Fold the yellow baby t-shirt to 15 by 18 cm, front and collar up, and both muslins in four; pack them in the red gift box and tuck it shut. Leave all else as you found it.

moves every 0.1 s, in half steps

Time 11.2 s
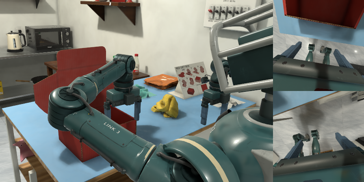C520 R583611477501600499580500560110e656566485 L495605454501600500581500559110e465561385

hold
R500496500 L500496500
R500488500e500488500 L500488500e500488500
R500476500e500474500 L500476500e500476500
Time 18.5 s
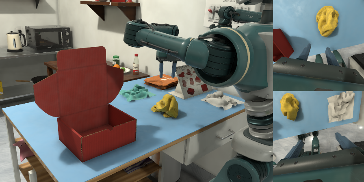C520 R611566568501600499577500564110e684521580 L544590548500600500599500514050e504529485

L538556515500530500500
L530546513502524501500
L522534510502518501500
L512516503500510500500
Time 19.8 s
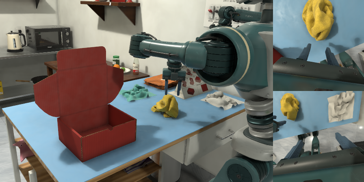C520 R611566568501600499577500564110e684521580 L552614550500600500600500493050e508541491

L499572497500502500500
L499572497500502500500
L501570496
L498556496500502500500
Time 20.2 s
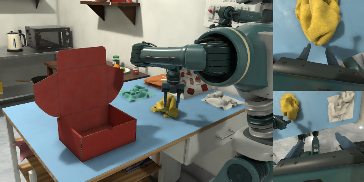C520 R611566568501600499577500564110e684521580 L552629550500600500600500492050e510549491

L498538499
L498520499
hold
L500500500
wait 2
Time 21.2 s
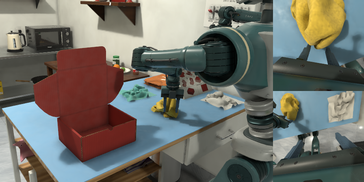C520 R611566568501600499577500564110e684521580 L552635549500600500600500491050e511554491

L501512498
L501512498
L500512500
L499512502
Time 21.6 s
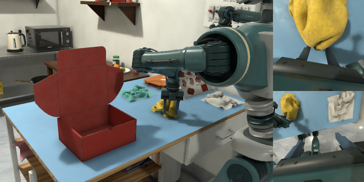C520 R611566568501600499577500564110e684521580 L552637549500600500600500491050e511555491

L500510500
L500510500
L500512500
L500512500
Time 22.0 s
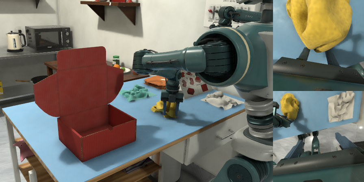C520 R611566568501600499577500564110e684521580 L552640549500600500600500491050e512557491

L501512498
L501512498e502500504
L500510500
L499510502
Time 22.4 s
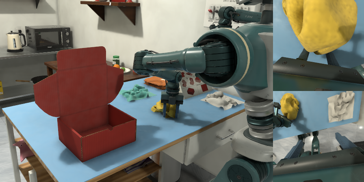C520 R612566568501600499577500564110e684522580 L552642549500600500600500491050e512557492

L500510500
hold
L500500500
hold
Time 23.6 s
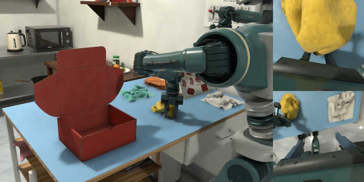C520 R612566568501600499577500564110e684522580 L552643549500600500600500491040e512558492

L500502500500500500490
L500500500500500500490
L500500500499500502490
L499502502499500502490
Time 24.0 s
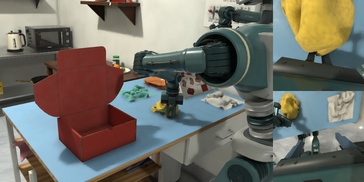C520 R611566568501600499577500564110e684522580 L552643549500600500600500491020e512558492

L499502502500500500490
L500500500500500500494
L500502500500500500494
L500502500
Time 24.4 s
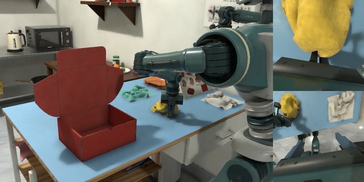C520 R611566568501600499577500564110e684522580 L552643549500600500600500491007e512558492

hold
hold
L500482500503500499500
L502460501506500499500
L501436506507498500500
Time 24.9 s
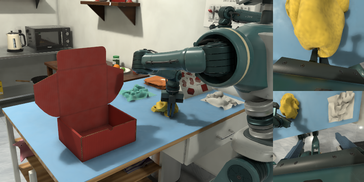C520 R611566568501600499577500564110e684522580 L552639549500600502600500491007e511555491

L501418506510498499500
L501412506510498499500e481450490
L501414506510498499500e483450489
L502412508510498499500e484450487
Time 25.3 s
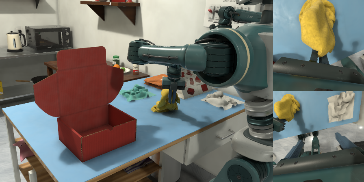C520 R611566568501600499577500564110e684522580 L552620551501600510600500493007e506545488

L500412507510498499500
L500412507513498499500
L502412508516498498500
L501412510520500499500
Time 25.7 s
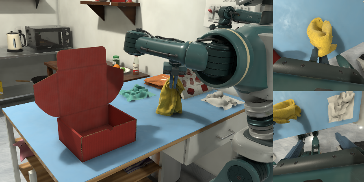C520 R611566568501600499577500564110e684522580 L552603552501598518600500494007e503536484

L499412512524500499500e484460473
L501412513527500499500e486458471
L501410513530500498500e485466468
L499410512530500498500e486470467
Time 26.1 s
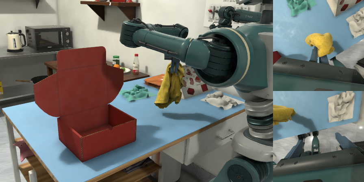C520 R611566568501600499577500564110e684522580 L552580555502592540600500494007e500527478

L499410512530500498500e489470469
L501410513530502498500e492474473
L501408513528502497500e492476473
L499408512528500497500e493476474
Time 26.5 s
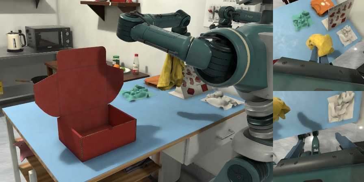C520 R611566568501600499577500564110e684522580 L552562558503582557600500494007e498521471

L499408512530500498500e495478475
L499408512530500498500
L498408513530500498500
L498406513530500498500
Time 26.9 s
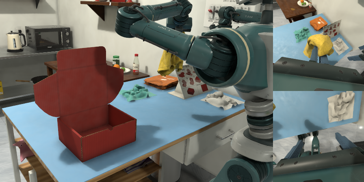C520 R612566568501600499577500564110e684522580 L552542560504567574600500494007e497517467

L499412512527500499500
L499428509523500498500e502482487
L498448506517500499500
L499472504510500499500
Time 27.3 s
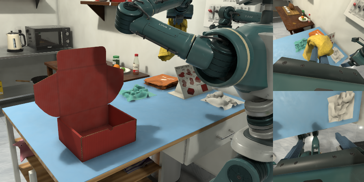C520 R612566568501600499577500564110e684522580 L552523563505551586600500494007e497513464

hold
L500500500
hold
hold
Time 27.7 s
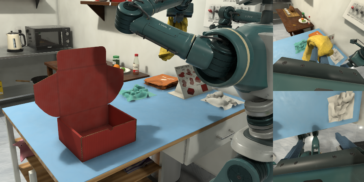C520 R611566568501600499577500564110e684522580 L552522563505550587600500494007e497513464

hold
hold
hold
hold
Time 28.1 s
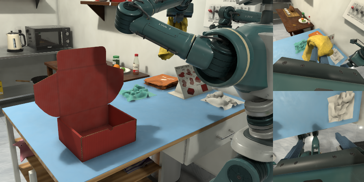C520 R611566568501600499577500564110e684522580 L552522563505550587600500494007e497513464

hold
hold
hold
hold
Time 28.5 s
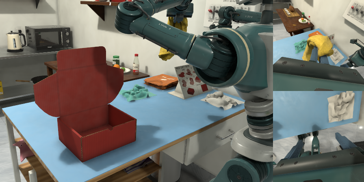C520 R611566568501600499577500564110e684522580 L552522563505550587600500494007e497513464

hold
hold
hold
hold
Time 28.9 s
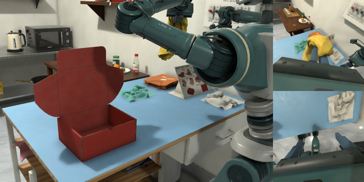C520 R611566568501600499577500564110e684522580 L551522563505550587600500494007e497513464

hold
hold
R497502501496506502460
R494506501491512503500
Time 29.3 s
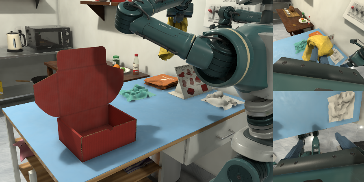C520 R611566568500600498578501563105e684522580 L551522563505550587600500494007e497513464

R494510501485516504500
R492512502481520507500
R490512501478524507500
R490512501479524506500
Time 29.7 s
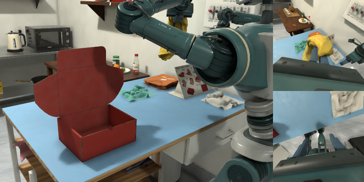C520 R609568569494599485586512549070e686525580 L552522563505550587600500494007e497513464

R489512502479524506500
R489512502478524507500
R489512502480524508500
R489512502481524507500
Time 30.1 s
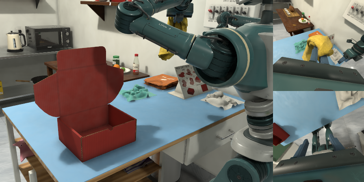C520 R607571569487595473592522532070e689528579 L551522563505550587600500494007e497513464

R489512502479524506500
R489512502478524507500
R489512502480524508500
R489510502481524507500
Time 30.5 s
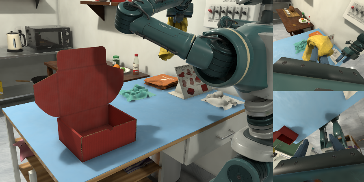C520 R604574569474588460595531507070e692532578 L552522563505550587600500494007e497513464

R488510504479524506500
R488512504478524507500
R489512505478524507500
R489510505481524507500
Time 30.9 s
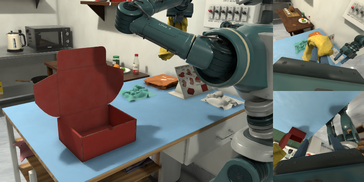C520 R602576570464581453593535487070e695534577 L551522563505550587600500494007e497513464

R488510504481524507500
R488510504478522507500
R489510505478522507500
R489510505481524507500
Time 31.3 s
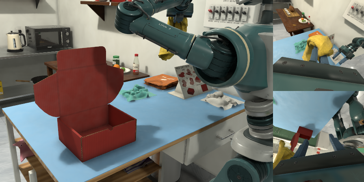C520 R599578571451571449587535465070e697537575 L551522563505550587600500494007e497513464

R487510506481524507500
R487510506478524507500
R488510507478524507500
R490510508481524507500
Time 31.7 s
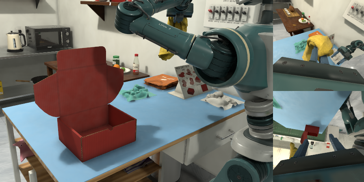C520 R596580573436558449575532442070e700539573 L551522563505550587600500494007e497513464

R490510508481524507500
R488510507478524507500
R487510508478524507500
R489510509481524507500
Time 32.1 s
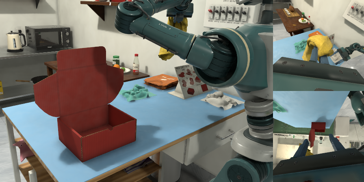C520 R593583575424547454561524424070e702541572 L552522563505550587600500494007e497513464

R490510508481524507500
R488510507478524507500
R488510507478524507500
R490510508481524507500
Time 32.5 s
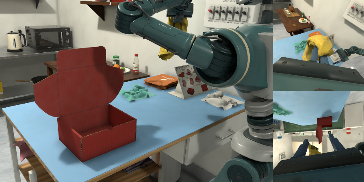C520 R591585576415536463544514411070e704542570 L552522563505550587600500494007e497513464

R489508509481524507500
R491508511480522508500
R492508509484518506500
R494506506489514502500
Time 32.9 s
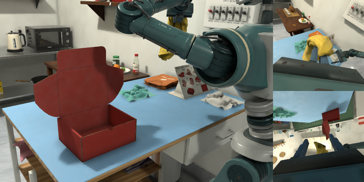C520 R589587578408527473528502404070e704543570 L552522563505550587600500494007e497513464

R496502502494508501500
hold
hold
L500514500
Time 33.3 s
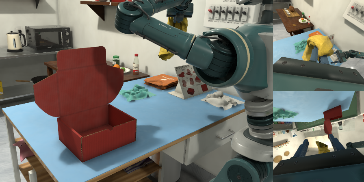C520 R588587579407526476525500403070e705543569 L552522563505550587600500494007e497513464

L500530500497500501500
L500544500494500501500
L500556500493500500500
L500562500493500500500
